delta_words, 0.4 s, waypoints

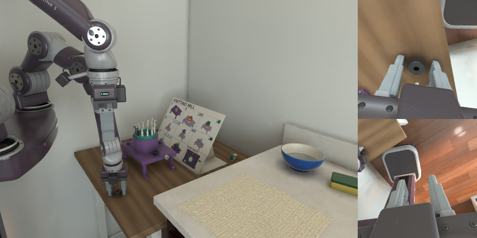R -169 221 548, 0 100 0, 27 0 -96, 36. L -240 584 824, -1 99 17, -100 1 -9, 44. Base. Camera 599, 0 32 95, 100 -1 0

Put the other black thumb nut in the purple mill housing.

R right 0 tipaway 0 L right 1 down 2 tipaway 0 close 37 B500500501
